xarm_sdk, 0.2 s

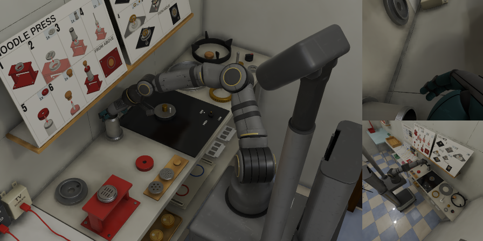R 630 -72 134, 45 -29 -85, 55 84 1, 70, tips 13 -2 104, 18 80 105, 3 80 105. Base. Camera -151 801 1186, 36 -63 -69, -87 -49 0
arm.set_servo_cartesian([629.9, -72.3, 134.0, 179.6, 32.1, 146.7])
arm.set_gripper_position(735)
arm.move_thumb(12.5, -2.3, 104.5)
arm.move_index(17.9, 80.1, 105.4)
arm.move_middle(3.1, 80.0, 105.5)
base.move(0.0, 0.0, 0.0)

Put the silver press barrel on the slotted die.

arm.set_servo_cartesian([634.6, -73.1, 133.7, 179.5, 34.3, 149.0])
arm.set_gripper_position(736)
arm.move_thumb(12.6, -2.2, 104.5)
arm.move_index(17.9, 80.3, 105.4)
arm.move_middle(3.1, 80.2, 105.5)
base.move(0.1, 0.1, 0.0)
